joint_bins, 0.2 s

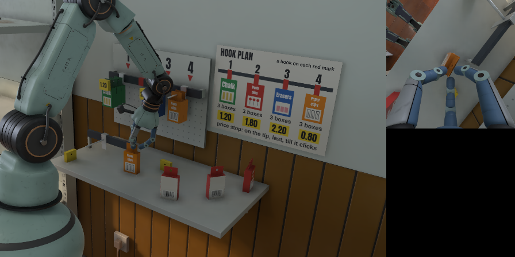R joints 11 16 117 26 49 -38, 390 5 111, -5 32 -94, 99 14 0, 17, tips 0 -16 146, 14 8 147, -14 8 146. Torso joints 280. Base. Camera -575 -799 626, 81 48 -34, 53 -85 6

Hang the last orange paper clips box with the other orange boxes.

128 128 128 128 128 128 17 128 131 128 125 126 128 131 126 128 128 128 128 128
